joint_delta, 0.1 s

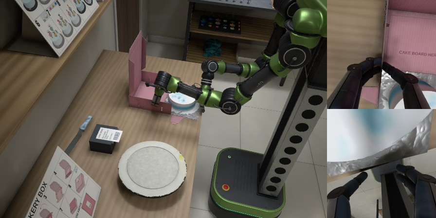R joints -26 -2 105 35 -84 132, 386 10 18, -15 0 -99, -18 -98 3, 63, tips 0 -40 146, 12 40 147, -12 40 147. L joints -2 24 78 39 -88 92, 658 128 67, 21 0 -98, 1 -100 0, 0, tips 0 7 144, 12 -6 146, -12 -6 146. Torso joints 638. Base. Camera 360 1401 1221, 14 -72 -68, -97 -24 5

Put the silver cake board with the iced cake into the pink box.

R498496505496508508499t500501500i500500500m500500500 L500499494500503497500t500481490i500518491m500515493
